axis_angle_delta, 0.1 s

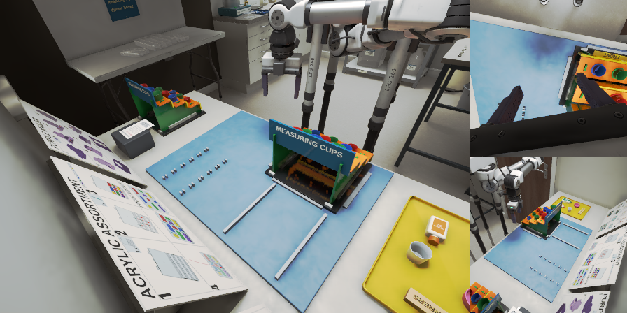R 513 -103 199, 0 0 -100, -28 96 0, 90. Base. Camera 1145 234 554, -56 -51 -66, -61 79 -9

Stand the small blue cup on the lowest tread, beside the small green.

position: 0.1 -0.4 -0.5; rotation: -0.98 -0.09 -0.16 0.3
base: 0.0 0.0 0.0
